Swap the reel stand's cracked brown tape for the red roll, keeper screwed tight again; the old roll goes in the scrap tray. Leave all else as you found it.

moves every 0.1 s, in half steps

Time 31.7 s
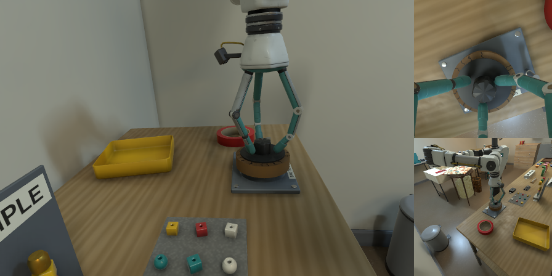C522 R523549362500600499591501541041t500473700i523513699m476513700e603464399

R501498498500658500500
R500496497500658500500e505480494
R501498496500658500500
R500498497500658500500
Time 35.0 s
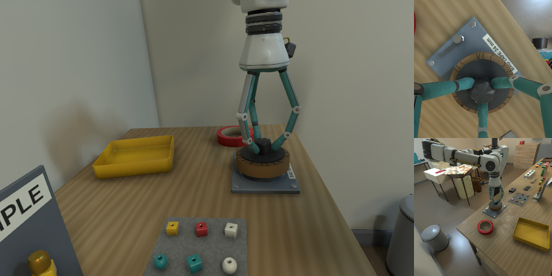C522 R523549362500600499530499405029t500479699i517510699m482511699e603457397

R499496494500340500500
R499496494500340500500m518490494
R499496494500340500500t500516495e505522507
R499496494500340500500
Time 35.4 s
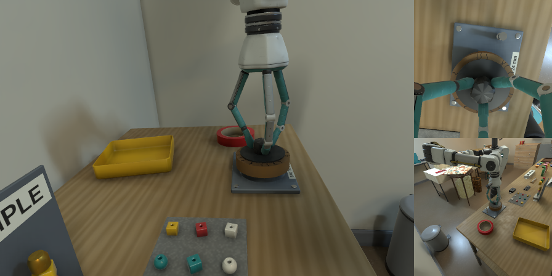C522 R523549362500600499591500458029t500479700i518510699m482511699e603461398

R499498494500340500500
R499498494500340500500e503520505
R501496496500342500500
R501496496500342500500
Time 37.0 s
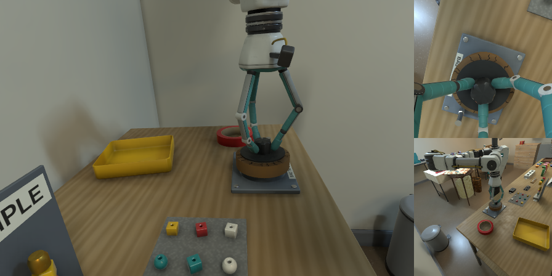C522 R523549362500600500403500523029t500480699i517511699m481511700e603471400

R500496497500388500500
R500496497500432500500t500510497i489491496
hold
hold
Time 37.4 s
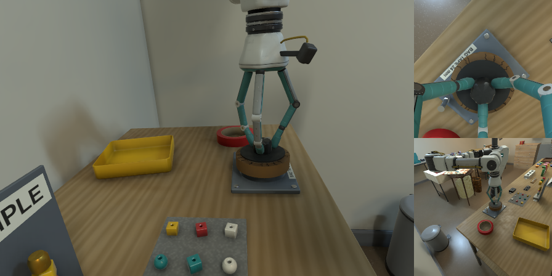C522 R523549362500600500401500486029t500480700i517511699m481511700e603472401

hold
Rt500512496i488490495m515492495
Rt500510497i490492496m512493496
Rt500503499i497497499m504498499
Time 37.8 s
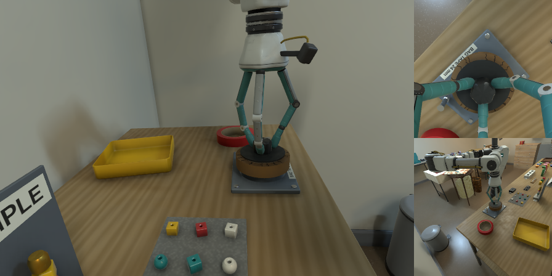C522 R523549362500600500401500484029t500479700i517511699m481511700e603472401

R500498497500510500500t500499500i500501500m499500500
R500498497500548500500t500499500i501501500m499501500e504490498
R500498497500594500500t500498500i502501500m498501500
R500498497501630498500t500498500i502501500m498501500
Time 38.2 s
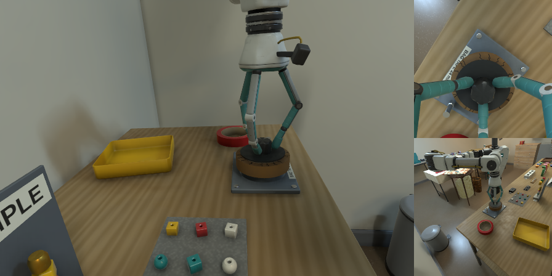C522 R523549362500600500401500511034t500477700i519512699m479512700e603471400

R500496497501648498500t500495500i504502500m496502500
R500498497500654500500m498501500e504492498
R500498497500658500500
R500498497500658500500i501500500e507486498
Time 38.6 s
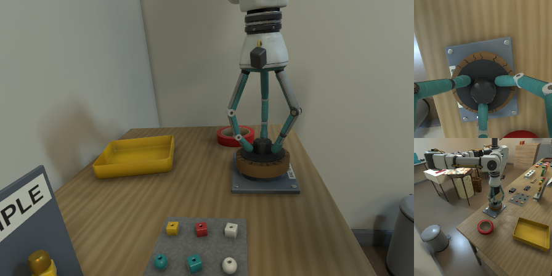C522 R523549362500600500431500573042t500472700i523514699m476514700e602469400

R500498497500660500500
R500498497500660500500
R501498498501660498500e507486498
R500496497501658498500
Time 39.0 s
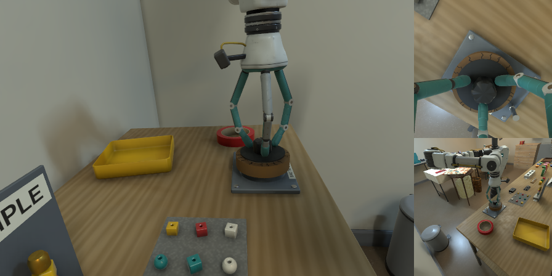C522 R523549362501600500518500598042t500472700i523513699m476514700e603467400

R500496497501658498500
R500498497500658500500e505486497
R500498497502660501500
R500498497502660501500
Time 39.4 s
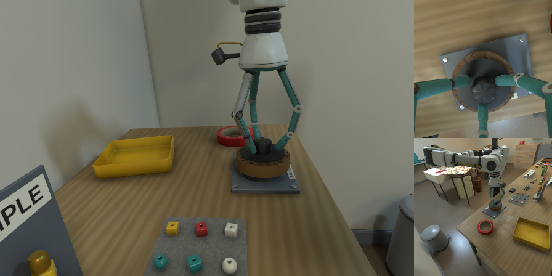C522 R523549362501600499585500552042t500472700i523513699m476514700e603464399

R500498497502660501500t500501500e507484498
R500498497500658500500
R501498496500658500500e505480494
R501498496500658500500
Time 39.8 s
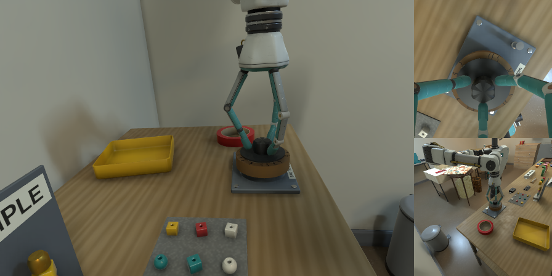C522 R523549362500600499596500472041t500473700i523513699m476514700e603462398

R500498497500660500500
R500496497500660500500e505478494
R500498497500660500500
R500498497500660500500
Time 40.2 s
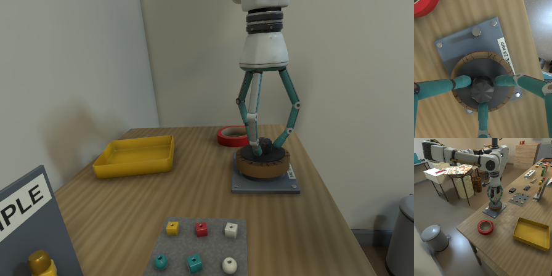C522 R523549362499600500544500410041t500473700i523513699m476514700e603458397

R500498497498658499500e499480492
R501498498498658499500
R500498497500658500500
R500496497501660498500
